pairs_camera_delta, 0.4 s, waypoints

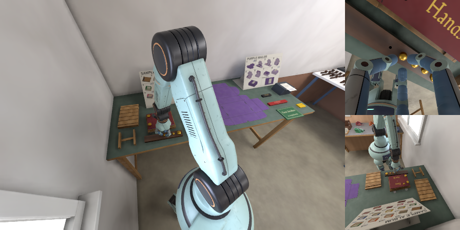R -56 124 788, 1 65 76, 95 -23 19, 21, tips 0 -19 146, 16 9 146, -16 9 147. Base. Head -43 50. Camera 731, 0 -65 -76

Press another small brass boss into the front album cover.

position x=+0 y=+2 z=+2 rotation rx=+0.1 ry=-0.1 rz=+0.0 grip=+1 thumb thumb_x=+0 thumb_y=+0 thumb_z=+0 index index_x=+0 index_y=+0 index_z=+0 middle middle_x=+0 middle_y=+0 middle_z=+0 | head pan=+0.1 tilt=+0.0
